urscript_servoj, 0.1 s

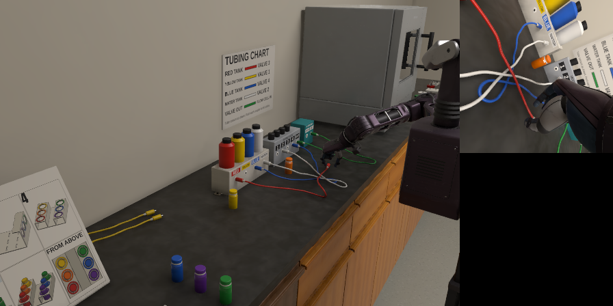R joints 96 66 -109 126 43 -62 45, 480 -232 40, 14 -31 -94, 92 40 0, 14, tips 13 21 104, 12 58 105, 5 36 62, -8 33 55, -18 33 50. Torso joints 706. Base. Camera -245 1173 653, 62 -70 -35, -75 -66 1
servoj([1.6813, 1.1475, -1.8998, 2.2038, 0.7508, -1.0884, 0.7876])
rq_move(211)
set_thumb([0.013, 0.021, 0.104])
set_index([0.012, 0.058, 0.105])
set_middle([0.005, 0.036, 0.062])
set_ring([-0.008, 0.033, 0.055])
set_little([-0.018, 0.033, 0.050])
set_torso([0.706])
set_base([0.000, 0.000, 0.0000])

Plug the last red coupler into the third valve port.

servoj([1.7145, 1.1617, -1.8963, 2.1890, 0.7584, -1.1018, 0.6977])
rq_move(212)
set_thumb([0.012, 0.020, 0.105])
set_ring([-0.009, 0.033, 0.055])
set_base([0.000, 0.000, -0.0004])
